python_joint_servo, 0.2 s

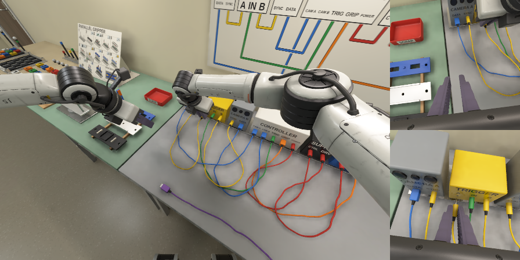R joints 89 -4 -108 54 -111 76 -85, 646 -35 50, 43 -25 -87, -51 -86 0, 12. L joints 105 54 -112 112 -102 50 -147, 536 181 110, 43 -26 -86, -51 -86 0, 20. Torso joints 332. Base. Head 0 48. Camera 149 0 499, 67 0 -74, 0 -100 0
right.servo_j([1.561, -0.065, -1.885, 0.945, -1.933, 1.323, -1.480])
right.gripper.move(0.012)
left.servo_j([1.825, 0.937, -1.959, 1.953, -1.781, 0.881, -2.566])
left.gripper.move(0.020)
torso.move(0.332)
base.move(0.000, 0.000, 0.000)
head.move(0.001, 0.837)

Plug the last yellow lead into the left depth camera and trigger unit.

right.servo_j([1.562, -0.064, -1.884, 0.943, -1.932, 1.323, -1.484])
right.gripper.move(0.000)
head.move(0.002, 0.837)
